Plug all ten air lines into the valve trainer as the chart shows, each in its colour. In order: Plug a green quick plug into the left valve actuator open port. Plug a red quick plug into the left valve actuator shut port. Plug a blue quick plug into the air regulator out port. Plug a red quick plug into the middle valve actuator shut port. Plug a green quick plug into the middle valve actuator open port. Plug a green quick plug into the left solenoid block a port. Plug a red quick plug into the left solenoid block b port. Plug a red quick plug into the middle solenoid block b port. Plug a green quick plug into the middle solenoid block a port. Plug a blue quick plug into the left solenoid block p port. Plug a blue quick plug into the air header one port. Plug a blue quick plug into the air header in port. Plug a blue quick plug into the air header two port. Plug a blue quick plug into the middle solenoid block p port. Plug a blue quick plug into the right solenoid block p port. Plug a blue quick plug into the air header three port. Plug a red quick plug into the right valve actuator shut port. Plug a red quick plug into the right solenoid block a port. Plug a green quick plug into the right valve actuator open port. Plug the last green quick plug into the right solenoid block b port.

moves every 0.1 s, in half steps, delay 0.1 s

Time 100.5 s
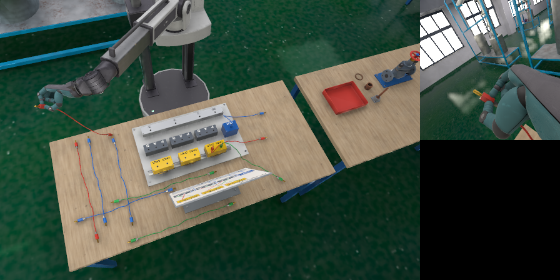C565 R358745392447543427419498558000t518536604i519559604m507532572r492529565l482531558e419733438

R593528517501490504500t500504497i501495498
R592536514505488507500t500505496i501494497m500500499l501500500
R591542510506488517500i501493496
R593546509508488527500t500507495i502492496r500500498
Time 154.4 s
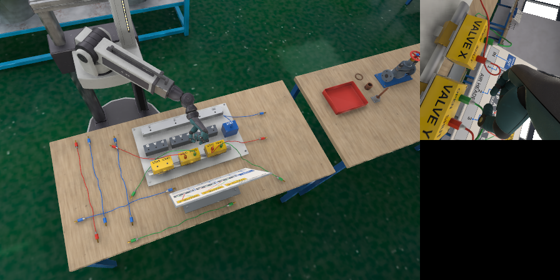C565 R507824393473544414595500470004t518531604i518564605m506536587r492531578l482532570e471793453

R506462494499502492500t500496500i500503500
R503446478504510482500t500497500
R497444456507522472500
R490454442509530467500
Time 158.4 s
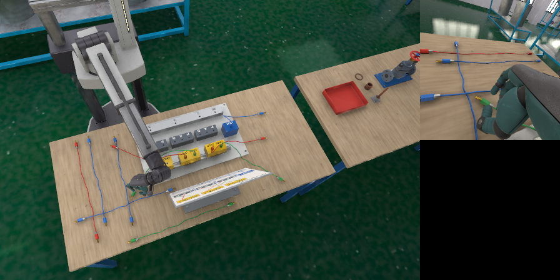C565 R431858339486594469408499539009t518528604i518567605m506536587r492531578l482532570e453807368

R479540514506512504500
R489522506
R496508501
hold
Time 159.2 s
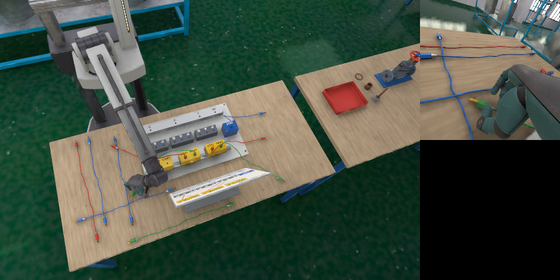C565 R427868341483594472410496543009t518528604i518567605m506536587r492531578l482532570e451815367

R499524496
R499520498
R497516499
hold
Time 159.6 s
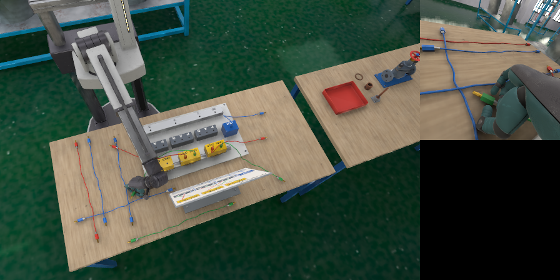C565 R427872341483594472409496542009t518528604i518567605m506536587r492531578l482532570e451819367

R499502498
R499502498
hold
Rt500501501i500499500
Rt500505501i500496500
Ri500496500
Ri500495499
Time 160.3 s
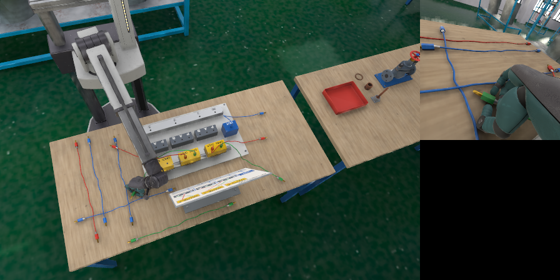C565 R427872341483594472409497542004t518531604i518564605m506536587r492531578l482532570e451819367

Ri500495499
Rt499502500i501495499
Rt499502500i500498500
Rt499500499i500498499
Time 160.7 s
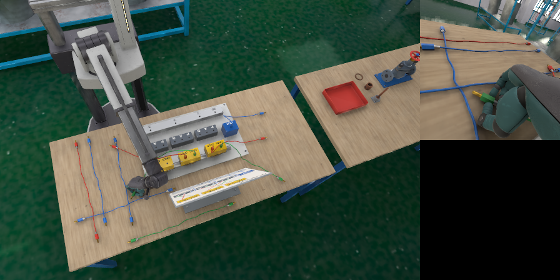C565 R427872341483594472409497542000t518533604i519561605m506536587r492531578l482532570e451819367

Rt500503498i501495497m501499497r500499497l501500497
Rt501506496i502492495m501498496r500499496l502499496
Rt501507497m500498496r500499496
R499494498i501492496m500498496r500499496l502499496
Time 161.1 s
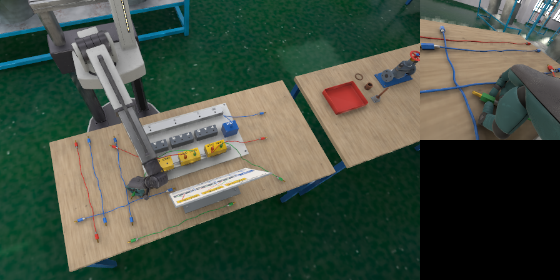C565 R427873341483594472409496542000t519534603i519559603m507534583r492530575l483531567e451819367

R499486498t499503499i500495498m500498496r500499496l501499496
R500480500i500497499m500499496r500499496l501499496
R499476503m500499496r500499496l501500497
R499468504m500499496r500499496l500500497
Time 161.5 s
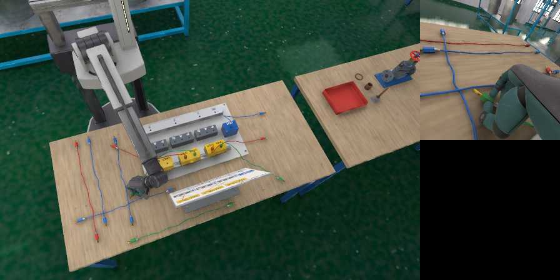C565 R427869341483594472409496542000t518535604i519558603m507533578r492529571l484530562e451816367

R501464504m500499496r500499496
R501474502
hold
Rt500502498m500501498r500501498
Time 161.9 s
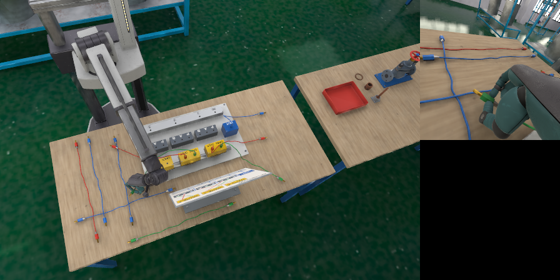C565 R428864342483594472409496542000t518535604i519559603m507532575r492528568l483530560e451811368

hold
R499498498
R505482496499498498500r499500497
R510464492497494497500
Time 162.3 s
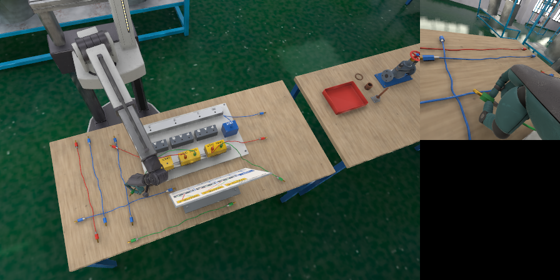C565 R428862341484594472409497542000t519536604i519559604m507533573r492529567l483530559e452810368

R521444493494486496500
R534432494492476496500
R550426497495464498500
R559428500496456499500r500501498l501501500
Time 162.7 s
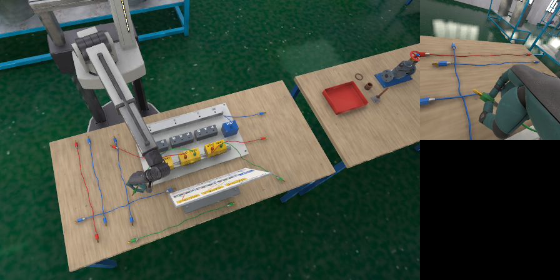C565 R435849340491594466403500526000t519536604i519559604m507533573r492529566l483530559e455798374

R563432505496454501500t500503497i501496499m500500499
R563438509497452503500t500504496i501495498m500500498r500500497l501500499
R564444513498450507500t500505496i501494497
R563450516497450510500t500506495i501493496m500500498r500500497
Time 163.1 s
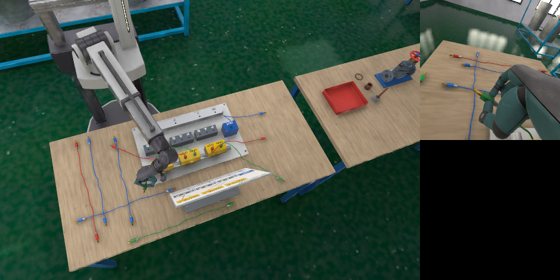C565 R449836341501593463400498491000t519536604i519559604m507533571r492529565l483531557e462787386

R562454520498452511500t500507495i501492496
R559458523498452511500
R560460525498452513500
R559464528497454516500
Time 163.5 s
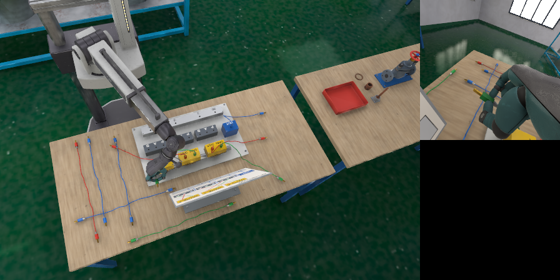C565 R463826346506593463410489457000t519536604i519558604m507533570r492529564l483530557e467781398

R558468530498454518500t500506495i501495497
R556470533498454518500t500507495i501494497
R555470535496456518500t500504496i501496498
R553472536495456521500t499503497i500497499
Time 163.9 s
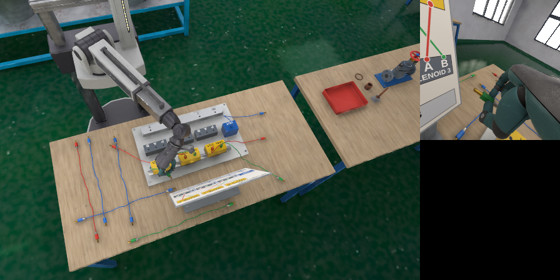C565 R475820353505593463431476431000t519536604i519558604m507533570r492529564l483530557e471778410

R552476539495456523500t500504496i501496498
R550480539495456523500t500505496i501494497
R551482541495458523500t501505495i502493496
R550484544494458524500t500506496i502490494
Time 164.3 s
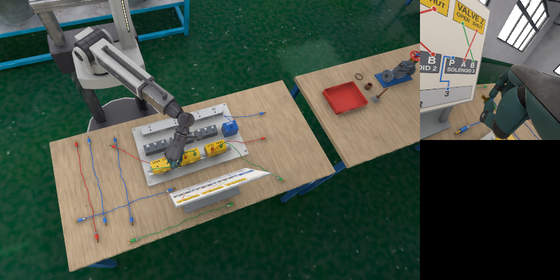C565 R486815362500592461461464415000t518540601i520555602m507533570r492529564l483530557e474777422

R546486545492460526500t500506498i501493496
R542490546493460528500t499497504i499501502m499504517r499502514l499502514
R536494542494464525500t500500504i500501502
R519498523497480514500t500502503i500500501
